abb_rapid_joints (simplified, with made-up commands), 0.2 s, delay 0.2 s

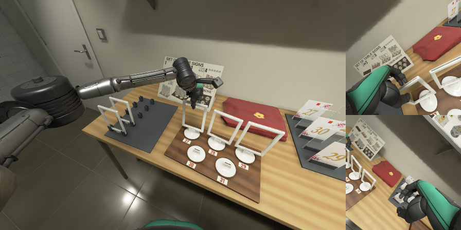R joints 100 121 -50 124 -77 94 -162, 239 -471 454, 1 0 -100, 98 -21 1, 22, tips 15 28 124, 24 65 125, 6 65 125, -10 40 66, -21 39 59. L joints 86 20 -85 87 57 -64 51, 553 -62 219, 2 -5 -100, -92 39 -3, 26, tips 15 -26 124, 24 -68 125, 7 -67 125, -10 -40 66, -21 -39 59. Torso joints 354. Base. Head 4 41. Camera 98 6 567, 73 6 -68, 8 -100 0
T_ROB_R: MoveAbsJ [99.7,120.9,-50.4,123.5,-77.4,94.4,-162.3], v10, fine, tool0;
T_ROB_R: g_MoveTo 21.9;
T_ROB_R: Set_thumb [14.7,28.3,123.9];
T_ROB_R: Set_index [24.0,65.0,125.4];
T_ROB_R: Set_middle [6.0,65.4,125.2];
T_ROB_R: Set_ring [-9.9,39.9,65.8];
T_ROB_R: Set_little [-21.4,39.0,59.3];
T_ROB_L: MoveAbsJ [85.9,19.7,-85.5,86.8,56.7,-63.5,50.6], v10, fine, tool0;
T_ROB_L: g_MoveTo 26.4;
T_ROB_L: Set_thumb [14.7,-26.1,124.5];
T_ROB_L: Set_index [24.0,-67.5,125.2];
T_ROB_L: Set_middle [6.5,-67.4,125.3];
T_ROB_L: Set_ring [-9.6,-40.3,65.5];
T_ROB_L: Set_little [-21.4,-38.6,59.3];
Set_torso [354.0];
Set_base [0.0,0.0,0.0];
Set_head [4.3,41.2];

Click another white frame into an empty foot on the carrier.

T_ROB_R: g_MoveTo 22.2;
T_ROB_R: Set_thumb [14.7,28.1,124.0];
T_ROB_R: Set_index [24.2,65.0,125.6];
T_ROB_R: Set_middle [6.0,65.6,125.2];
T_ROB_R: Set_ring [-9.9,40.0,65.8];
T_ROB_R: Set_little [-20.8,38.9,58.8];
T_ROB_L: MoveAbsJ [85.3,19.6,-84.3,83.8,61.1,-62.2,45.5], v60, fine, tool0;
T_ROB_L: g_MoveTo 26.9;
T_ROB_L: Set_thumb [14.8,-25.6,124.0];
T_ROB_L: Set_index [24.3,-67.7,125.1];
T_ROB_L: Set_middle [6.5,-68.2,125.1];
T_ROB_L: Set_ring [-9.7,-40.5,65.6];
T_ROB_L: Set_little [-21.2,-38.6,59.4];
Set_base [-0.1,-0.1,0.0];
